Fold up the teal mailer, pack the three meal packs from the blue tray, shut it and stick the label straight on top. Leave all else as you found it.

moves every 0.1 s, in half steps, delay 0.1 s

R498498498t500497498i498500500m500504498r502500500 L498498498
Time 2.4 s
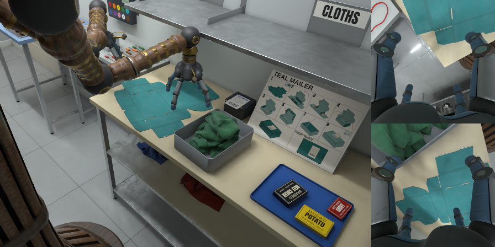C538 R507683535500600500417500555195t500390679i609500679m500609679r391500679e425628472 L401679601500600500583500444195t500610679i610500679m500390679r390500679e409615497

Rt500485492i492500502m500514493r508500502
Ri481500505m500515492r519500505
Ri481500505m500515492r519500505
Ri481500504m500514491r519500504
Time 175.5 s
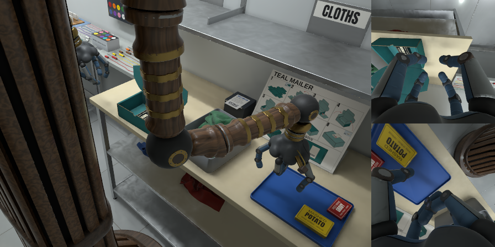C538 R590687415499600500427499568130t500425679i474500612m500575679r516500645e493615377 L403671552535593514407535499050t500535679i535500678m500465679r465500679e377613438

R579510433
R579514433498502498500
R577516437
R572518443e560482560
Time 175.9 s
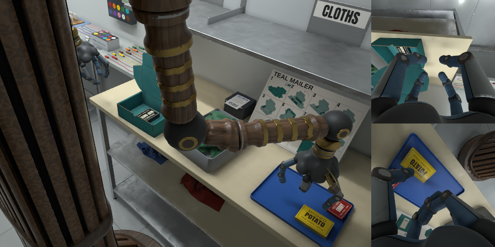C538 R609691399498600501427498569130t500425679i474500612m500575679r516500645e504613392 L403671552535593514407535499050t500535679i535500678m500465679r465500679e377613438

R555514455e550484543
R535508471e534488525
R515500485
hold
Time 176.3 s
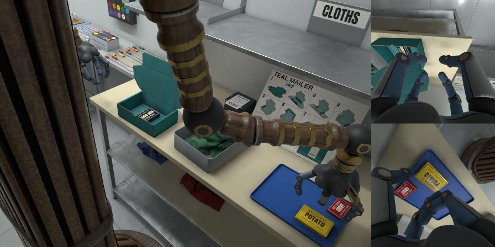C538 R616693394499600500427499569130t500425679i474500612m500575679r516500645e513610398 L403671551535593514406535499050t500535679i535500678m500465679r465500679e377613437

R498498500
hold
hold
hold
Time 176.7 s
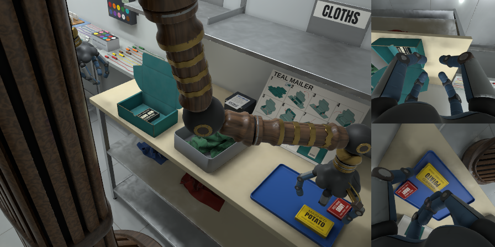C538 R616693394500600500427500569130t500425679i474500612m500575679r516500645e513611398 L403671551535593514407535499050t500535679i535500678m500465679r465500679e377613437

R498498500
R498498502
hold
hold
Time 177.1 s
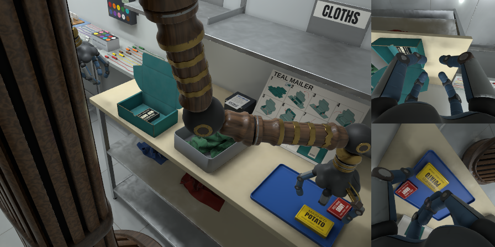C538 R616693394500600499427500569130t500425679i474500612m500575679r516500645e512611398 L403671551535593514407535499050t500535679i535500678m500465679r465500679e377613437

hold
R496514502
R494534503
R493554505502502498500
R493562505
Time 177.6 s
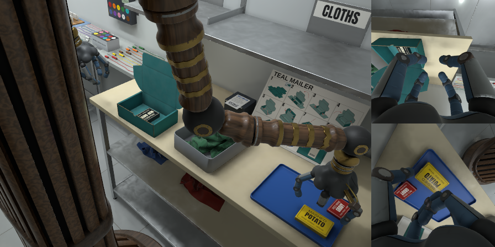C538 R615700395500600500428500569130t500425679i474500612m500575679r516500645e513611398 L403671552535593514407535499050t500535679i535500678m500465679r465500679e377613437

R494554503
R496540502
R498530500
R498522500
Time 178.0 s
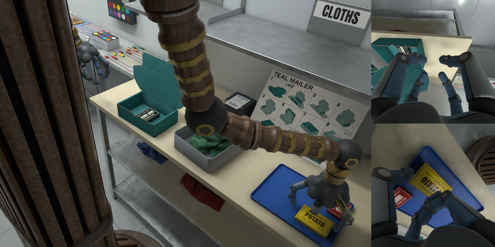C538 R614711396500600500428500569130t500425679i474500612m500575679r516500645e515610398 L403671552535593514407535499050t500535679i535500678m500465679r465500679e377613438

R498510500
hold
hold
hold
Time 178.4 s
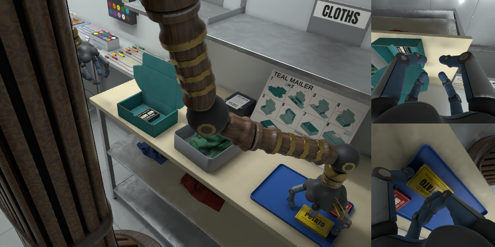C538 R614712396500600500428500569130t500425679i474500612m500575679r516500645e515610398 L403671551535593514407535499050t500535679i535500678m500465679r465500679e377613437

hold
R498500498
L496500500
R498498498
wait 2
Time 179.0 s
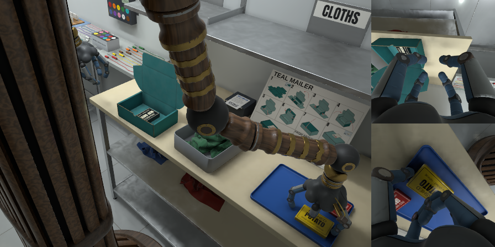C538 R614712396500600500428500569130t500425679i474500612m500575679r516500645e515610398 L403671552535593514407535499050t500535679i535500678m500465679r465500679e377613438

hold
Rt500510501m500494501
hold
Rt500510500m500494500
Rt500510500m500493500
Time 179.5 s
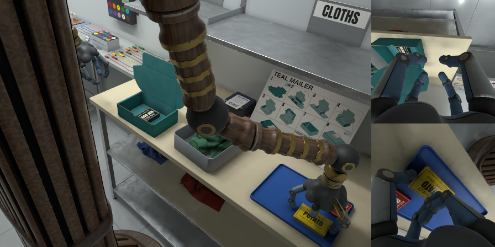C538 R614712396500600500428500569115t500435680i474500612m500569679r516500645e515610398 L403671552535593514407535499050t500535679i535500678m500465679r465500679e377613438

Rt500510500m500494500
Rt500510499m500494500
Rt500511498m500494500
Rt500511498
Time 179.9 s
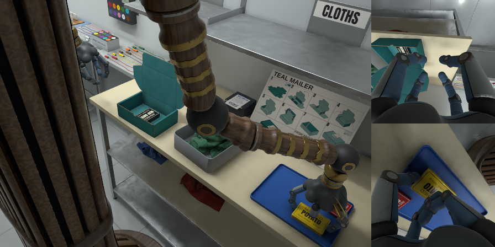C538 R614712396500600500428500569106t500442680i474500612m500567680r516500645e515610398 L403671552535593514407535499050t500535679i535500678m500465679r465500679e377613438

Rm500492500
hold
Rt500508498m500490499
hold
R498496498
R498482498
